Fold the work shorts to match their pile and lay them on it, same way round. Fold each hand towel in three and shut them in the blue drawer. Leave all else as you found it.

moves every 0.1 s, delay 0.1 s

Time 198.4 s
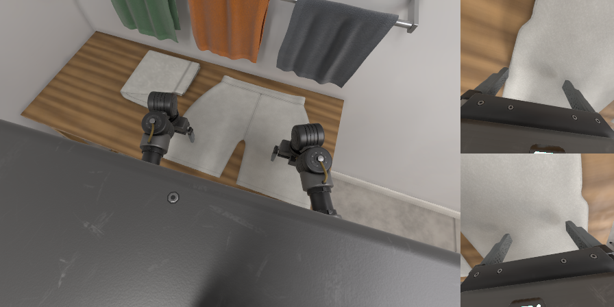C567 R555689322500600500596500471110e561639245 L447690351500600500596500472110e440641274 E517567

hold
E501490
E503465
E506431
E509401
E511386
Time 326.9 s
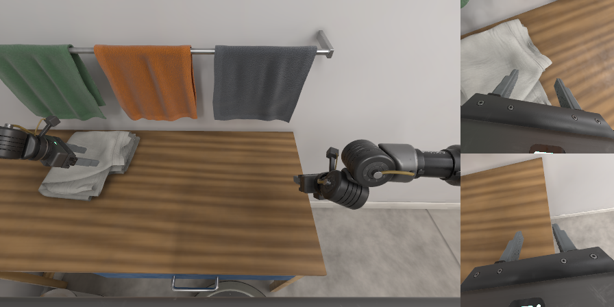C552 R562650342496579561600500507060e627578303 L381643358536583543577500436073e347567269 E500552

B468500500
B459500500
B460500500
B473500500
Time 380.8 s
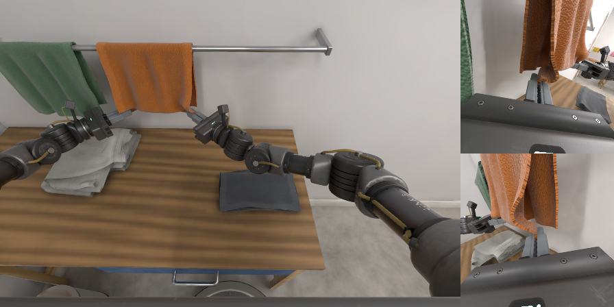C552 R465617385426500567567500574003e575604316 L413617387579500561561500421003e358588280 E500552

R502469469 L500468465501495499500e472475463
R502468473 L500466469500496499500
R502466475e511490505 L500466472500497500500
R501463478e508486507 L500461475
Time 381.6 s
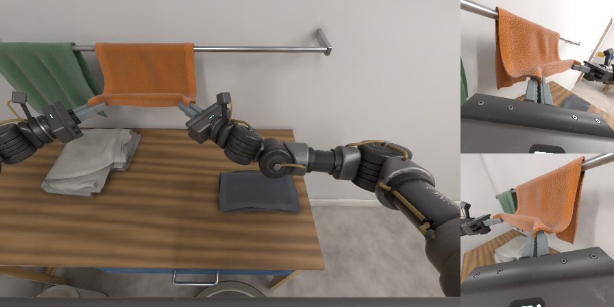C552 R466589364426500567567500574003e583594319 L413588364575500567567500425003e343567257 E500552

R501451481e501474512 L502452481
R501450482e500468514 L502451482
R501450484e500462515 L501450484
R502449486e500455515 L501450487
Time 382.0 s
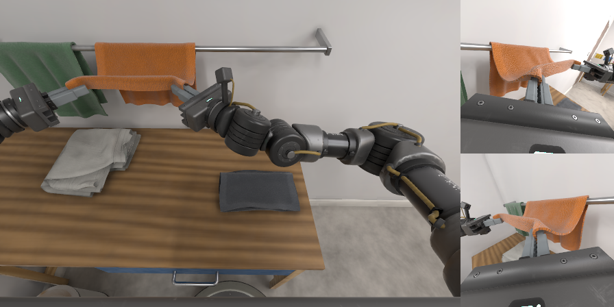C552 R467569357426500567567500574003e583583325 L414569357575500567567500425003e341557250 E500552

R502448488e500446515 L501449489
R501449491e500437514 L502449491
R501450493e497431509 L502449493
R501450496e497428504 L501449496
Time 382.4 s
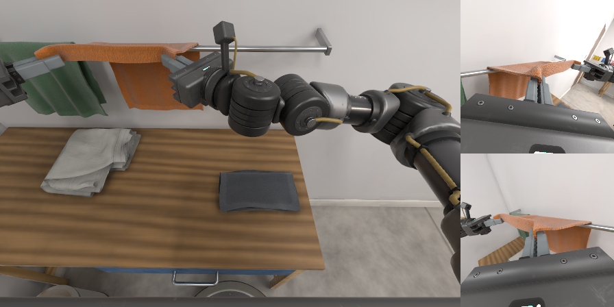C552 R467549353426499567567500574003e583559330 L415549353575500566566500425003e340551246 E500552

R502451498e496431501 L501451498
R502452500499500500500e497437496 L501451500500499500500
R502452500e496442493 L501451500
R502452500 L501451500499499499500
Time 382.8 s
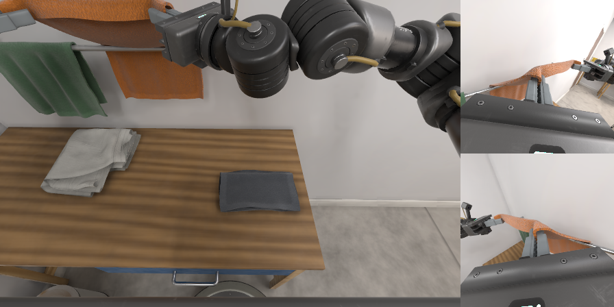C552 R468529352425500567567500575003e582534329 L415529352574500567567500426003e341550250 E500552

R502452500499500500500 L502451500
R502451500 L502451500499500500500
R502451500499500500500 L502450500
R502451500e498462485 L502451500
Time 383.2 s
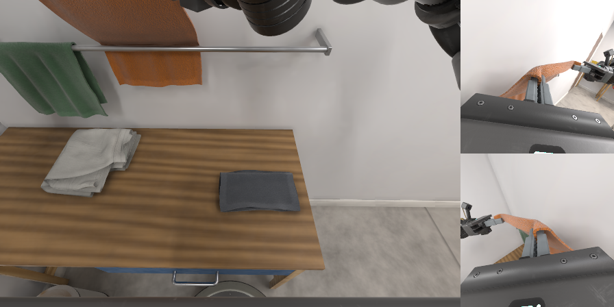C552 R468510352425500567567501575003e581518325 L416510352575501567567499425003e343549262 E500552

R502451500499500500500 L503450500
R503449499 L503450499499499500500
R503450499 L503449499
R503450499 L503450500
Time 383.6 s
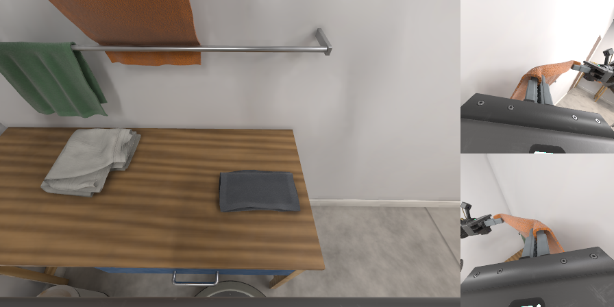C552 R469490352425501567567502575003e579505319 L416490352574501567567498426003e349539276 E500552

R503450500499500500500e494471483 L503451500499500500500
R502458500e495475484 L502458500
R502468499 L501468499
R501482499 L501482499
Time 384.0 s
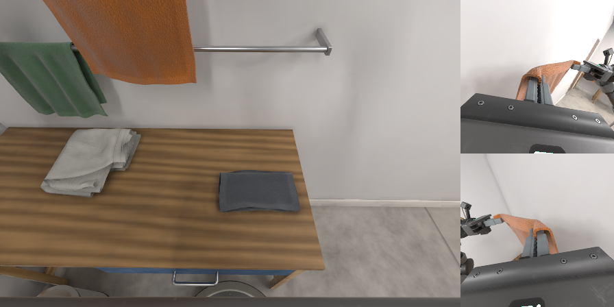C552 R470472352425502567567502575003e577495313 L417472352575502566566497425003e355525282 E500552

hold
hold
L499500501
hold
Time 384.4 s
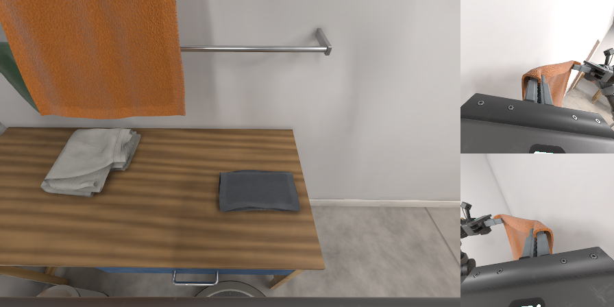C552 R470469352425502567567502575003e577494312 L417469352574502567567497426003e356524283 E500552

hold
hold
hold
R501500499
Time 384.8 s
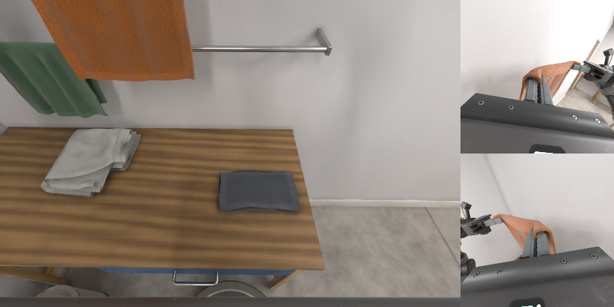C552 R470469352425502567567502575003e577494312 L417469352574502567567497426003e356524283 E500552

hold
hold
hold
hold
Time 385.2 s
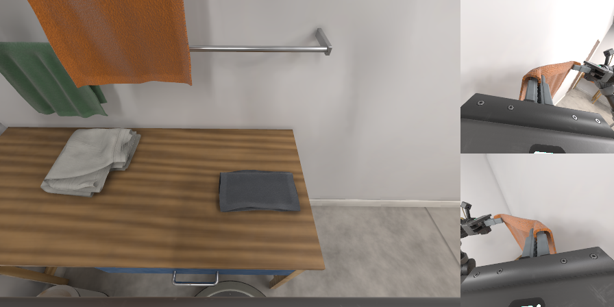C552 R470469352425502567567502575003e577494312 L417469352574502567567497426003e356524283 E500552

hold
hold
hold
hold
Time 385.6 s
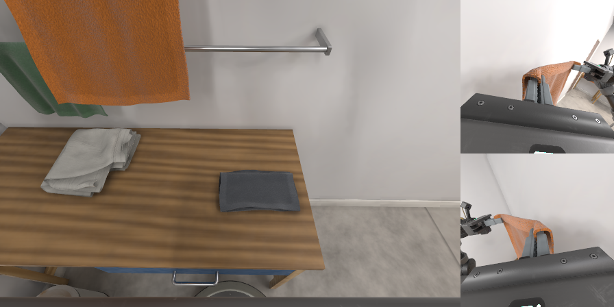C552 R470469352425502567567502575003e577494312 L417469352574502567567497426003e356524283 E500552

hold
hold
hold
hold
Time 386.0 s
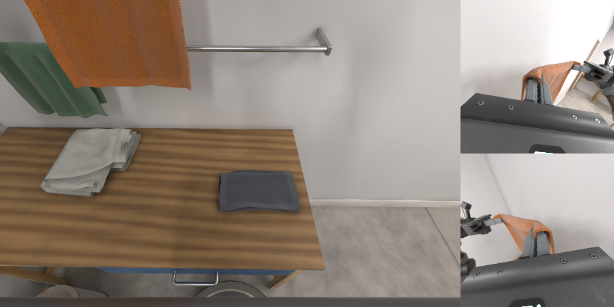C552 R470469352425502567567502575003e577494312 L417469352574502567567497426003e356524283 E500552

hold
hold
hold
hold
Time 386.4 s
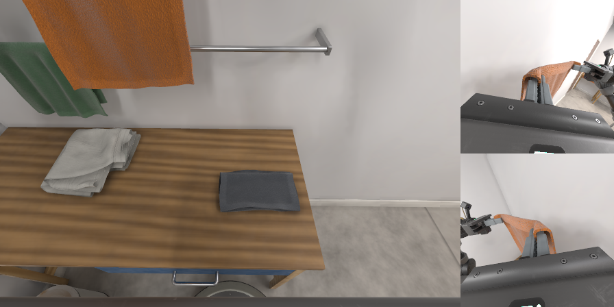C552 R470469352425502567567502575003e577494312 L417469352574502567567497426003e356524283 E500552

hold
hold
hold
hold
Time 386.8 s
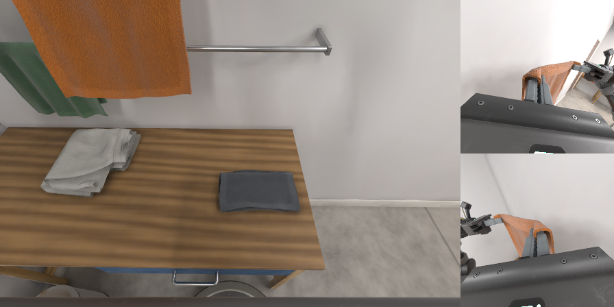C552 R470469352425502567567502575003e577494312 L417469352574502567567497426003e356524283 E500552

hold
hold
hold
hold
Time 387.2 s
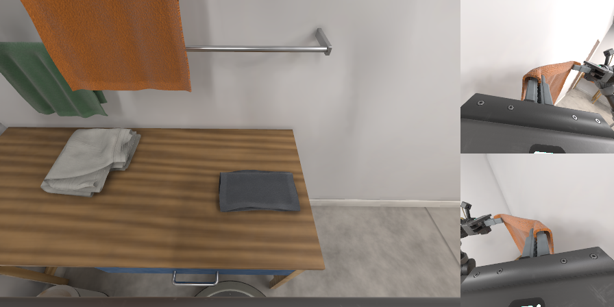C552 R470469352425502567567502575003e577494312 L417469352574502567567497426003e356524283 E500552

hold
hold
hold
hold
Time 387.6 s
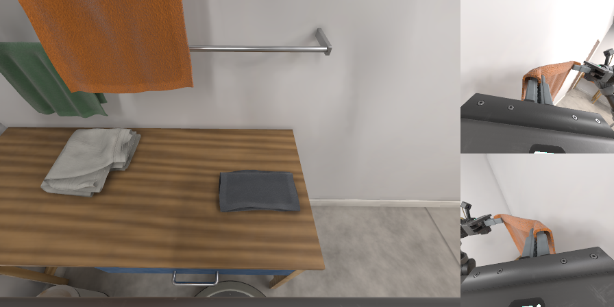C552 R470469352425502567567502575003e577494312 L417469352574502567567497426003e356524283 E500552

hold
hold
hold
hold
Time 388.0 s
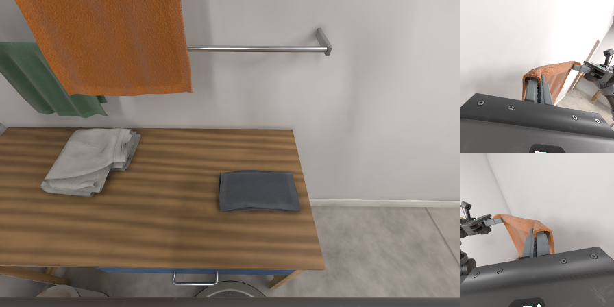C552 R470469352425502567567502575003e577494312 L417469352574502567567497426003e356524283 E500552

hold
hold
hold
hold
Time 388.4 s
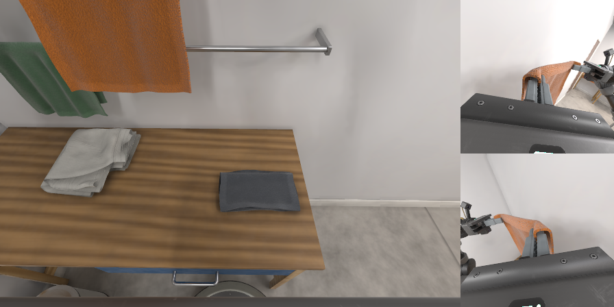C552 R470469352425502567567502575003e577494312 L417469352574502567567497426003e356524283 E500552

R501507502499500500500 L501507502498500500500
R501516504497500500500 L502516504497500500500
R502528507495500500500 L502528507495500500500e493515496
R502536509493500500500 L502537510493500500500e491518494
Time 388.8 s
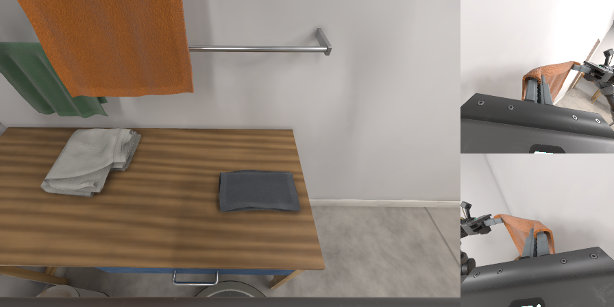C552 R470473353425504567567504574003e578497315 L418473353574504567567496426003e355527283 E500552

R502541510492500500500 L502541510492500500500
R502541510492500500500 L502541509492500500500
R502541509492500500500 L502541509493500500500
R502540509492501500500e505520509 L502540509493500500500
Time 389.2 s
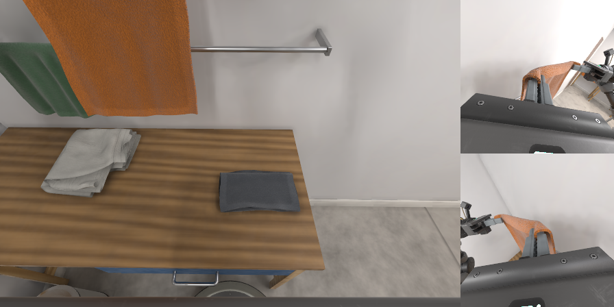C552 R471489356426511566567512574003e580506319 L418489356574511566567488427003e352535281 E500552

R502540509492501500500e505520509 L501540509492500500500
R502540509492500500500e505521509 L501540508492500500500
R501540508492500500500e504523510 L501540508492500500500
R501541508493500500500e503524509 L501540508492500500500
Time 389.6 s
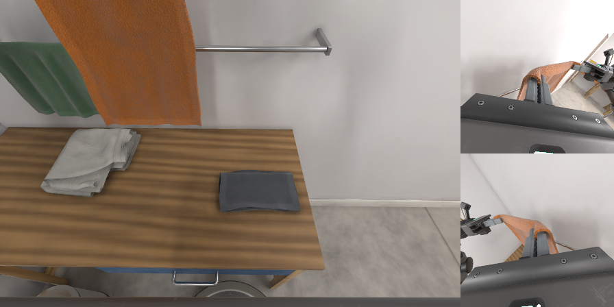C552 R472505360426518565567520571003e581514323 L419505360575518564567480428003e350541279 E500552

R500540508493500500500e503524509 L501541508492500500500
R501540508492500500500e503524508 L500541508492500500500
R501540508492500500500e503526508 L500540508493500500500
R501541508492500500500e503526507 L500541508493500500500
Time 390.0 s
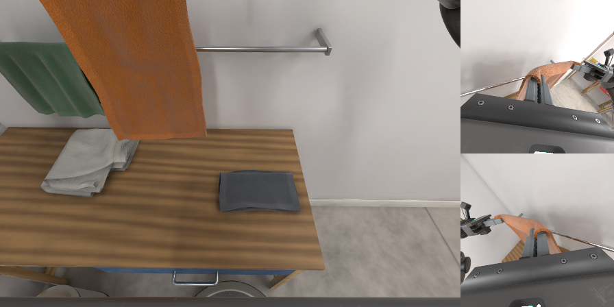C552 R472521363426524563567527569003e582524327 L419522364575524562567473431003e349547277 E500552

R500540508492500501500e503526506 L501540508492500500500
R500541507492500501500 L500541507492500500500
R500541507493500500500 L500541507492500500500
R501540507493500500500 L500541507492500500500
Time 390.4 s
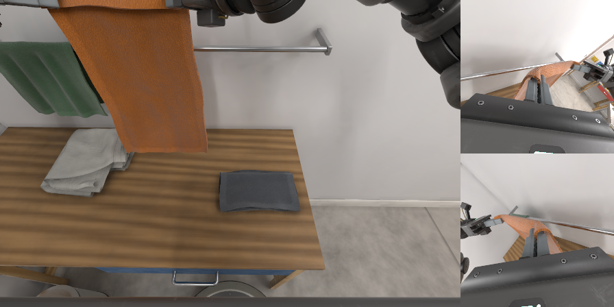C552 R472538367426531560567535566003e583535329 L419538367575531559567466434003e348552277 E500552

R500540507492500500500 L500541507492500500500
R500540507492500500500 L500539507493500500500
R500534506494500500500e501520502 L500533506494499500500
R501525504496500500500 L500524504495499500500
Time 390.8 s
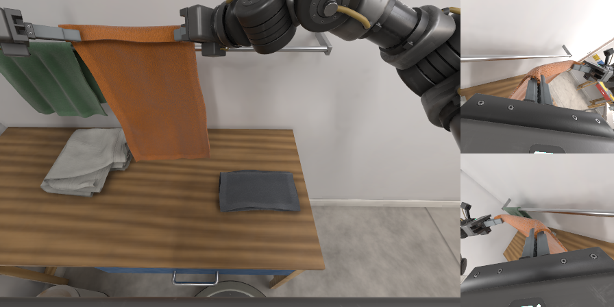C552 R472554369426537556567541562003e584545330 L419554370575536556566459437003e349556277 E500552

R501512501 L500512501
hold
L500500499
R500499500499500500500
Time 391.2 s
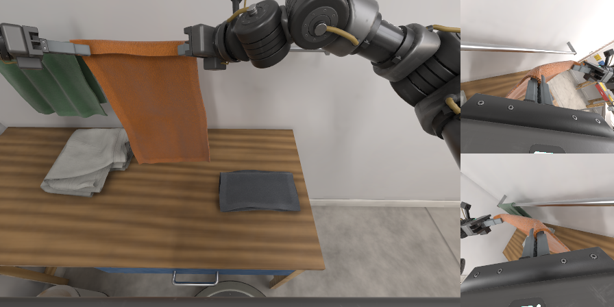C552 R472559370426538555567542561003e584547330 L419558370574538555567457439003e349557278 E500552

R500500500
hold
hold
hold
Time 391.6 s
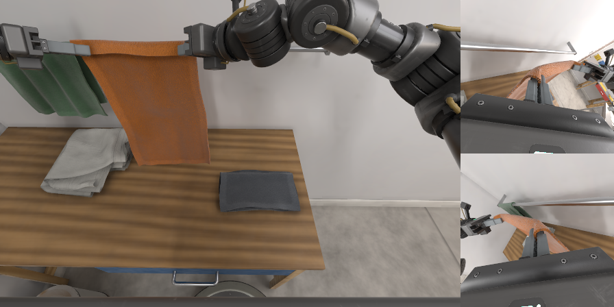C552 R472559370426539555567543561003e584547330 L419559370574538555567457439003e349557278 E500552

hold
hold
hold
hold
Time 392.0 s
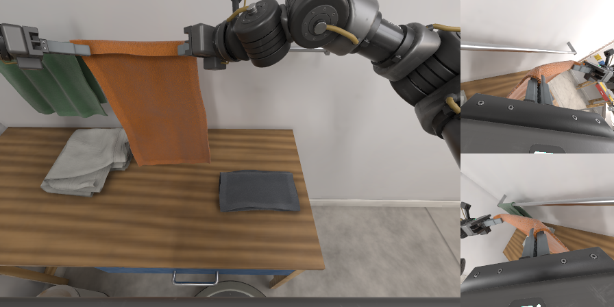C552 R472559370426539555567543561003e584547330 L419559370574538555567457439003e349557278 E500552

hold
hold
hold
hold
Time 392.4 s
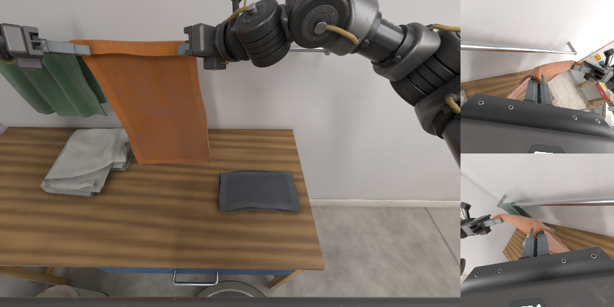C552 R472559370426539555567543561003e584547330 L419559370574538555567457439003e349557278 E500552

hold
hold
hold
hold
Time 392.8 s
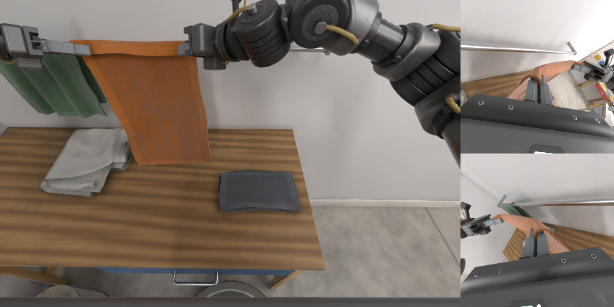C552 R472559370426539555567543561003e584547330 L419559370574538555567457439003e349557278 E500552

hold
hold
hold
hold
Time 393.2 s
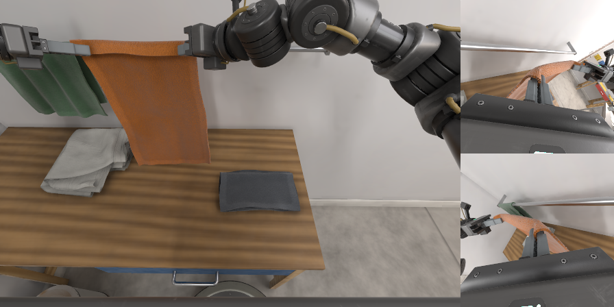C552 R472559370426539555567543561003e584547330 L419559370574538555567457439003e349557278 E500552

hold
hold
hold
hold
